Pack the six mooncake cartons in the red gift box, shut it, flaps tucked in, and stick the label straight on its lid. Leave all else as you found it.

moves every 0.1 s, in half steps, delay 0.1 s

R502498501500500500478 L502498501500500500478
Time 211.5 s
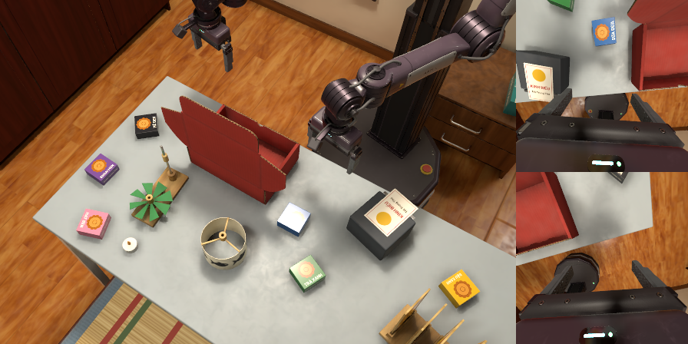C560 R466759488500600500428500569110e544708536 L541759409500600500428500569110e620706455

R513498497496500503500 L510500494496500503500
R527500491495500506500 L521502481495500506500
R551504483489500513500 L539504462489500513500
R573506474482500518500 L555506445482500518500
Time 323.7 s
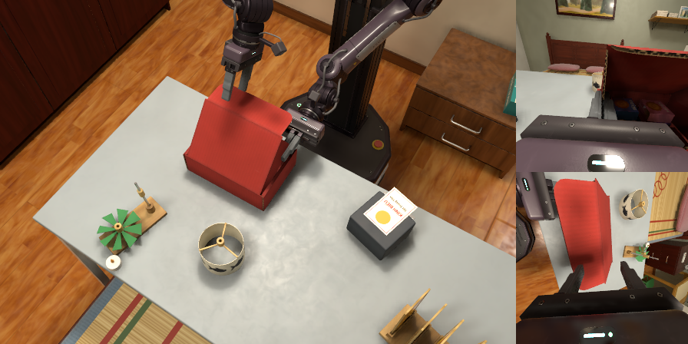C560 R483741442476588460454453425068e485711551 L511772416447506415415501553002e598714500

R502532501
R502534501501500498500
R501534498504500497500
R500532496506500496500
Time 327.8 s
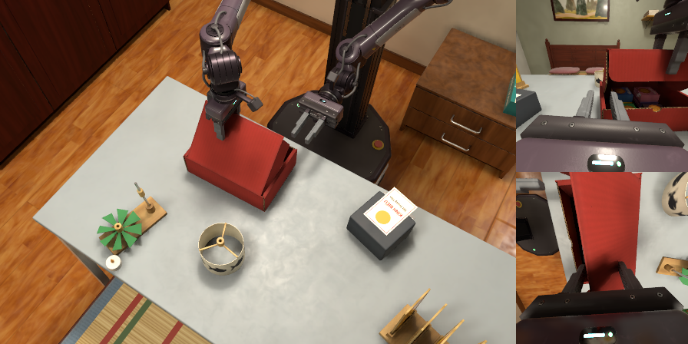C560 R478764434497600495450494414060e497707523 L526771431443504418418511557030e615712508

R506518510484500510500 L569500528479518476500
R504518509484500510500 L568502525479516476500
R504518509484500510500 L570502522479516476500e565476472
R503516508487500507500 L569500506479518476500
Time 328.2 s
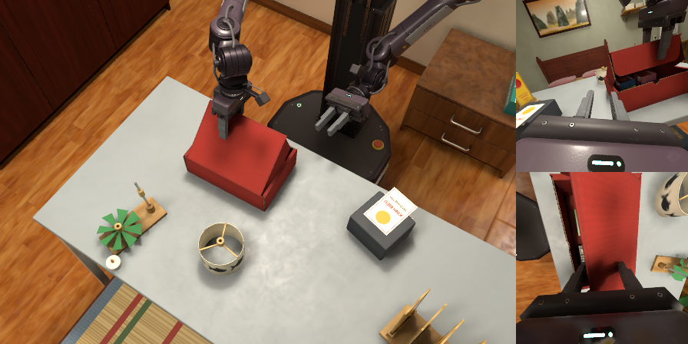C560 R480768436490598482450479416060e493710534 L541771437434504425431535563030e632707506

R502510505491500504500 L567500487479518476500
R501506503 L564500474478516478500
L564500470479516476500
L565502468479518476500
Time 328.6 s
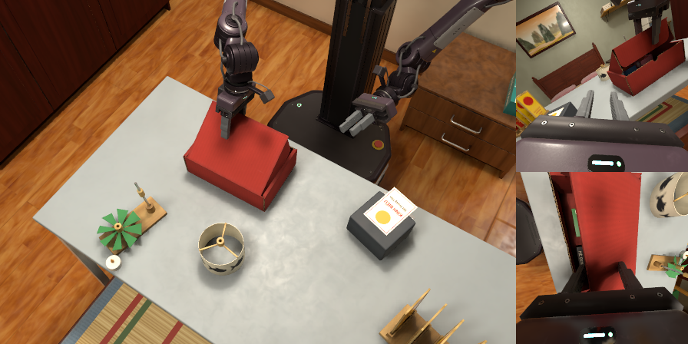C560 R480770436486596475451471418060e489710539 L556772435425505434448557564030e645701497

L565502468477518475500
L563502464477516475500
L558504460479516476500
L550506454479518476500
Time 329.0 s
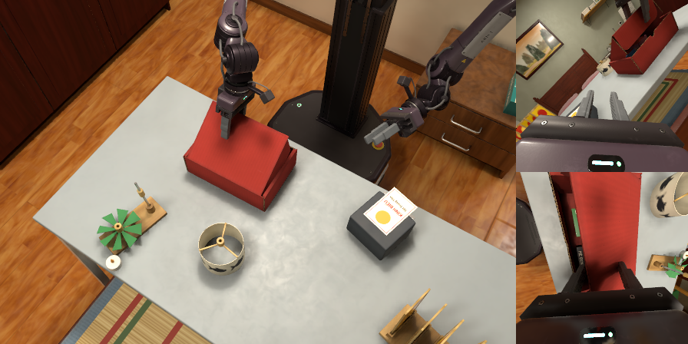C560 R480770436486596475451471417060e489710539 L571772427418510443469575558030e654694486

L545510446479518474500
L542512443479516474500
L542512443479516476500
L543512441479516476500
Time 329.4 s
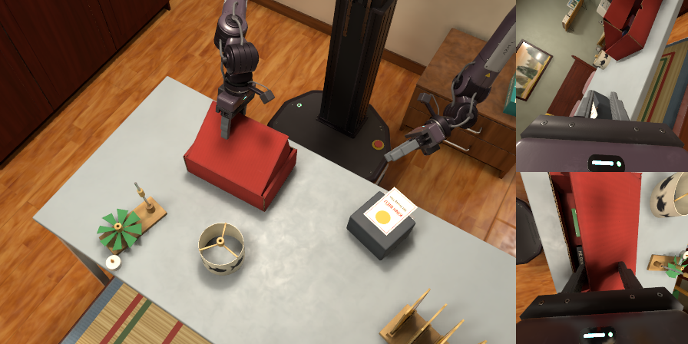C560 R480770436486596475451471417060e489710539 L581775415414518452492588547030e656689476

L543512441479516474500
L542512443479516474500
L540512446480516477500
L530508459485514481500
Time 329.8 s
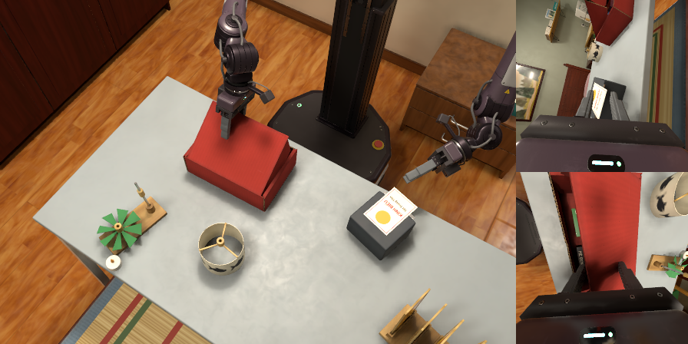C560 R480770436486596475451471417060e489710539 L591778402413527460515594532030e655687467

L521504472490508488500
L511502487496504494500
L502500501499500497500
hold
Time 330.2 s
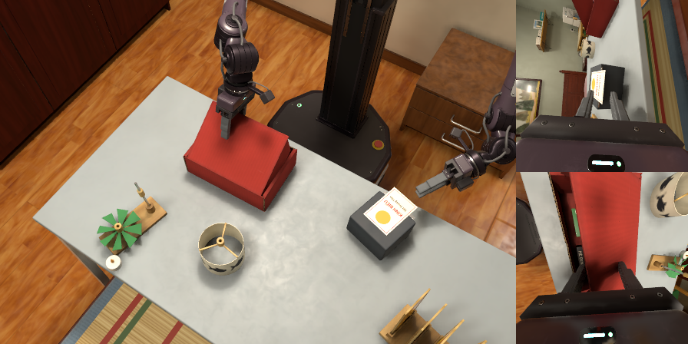C560 R480770436486596475451471417060e489710539 L596780395413533464526594523030e652686462

hold
hold
hold
L496498503
hold
